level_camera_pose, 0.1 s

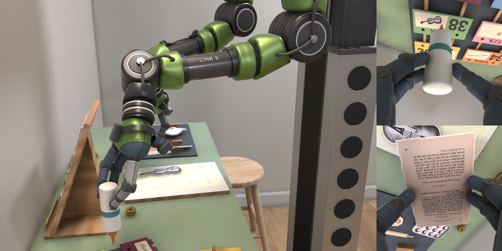R -131 442 1141, -21 97 -9, -72 -22 -66, 64, tips 0 -39 145, 12 42 147, -12 42 147. L -150 367 670, -39 90 -21, 47 0 -88, 25, tips 0 22 145, 12 -19 146, -12 -21 146. Base. Camera 540, -1 33 94, 100 2 0
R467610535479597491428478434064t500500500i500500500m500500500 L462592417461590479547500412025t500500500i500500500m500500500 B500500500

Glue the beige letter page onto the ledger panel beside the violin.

R471612522486599493457487411049t500515498i500487499m500488499 L462592417461590480547500412010t500485495i500513495m500514495
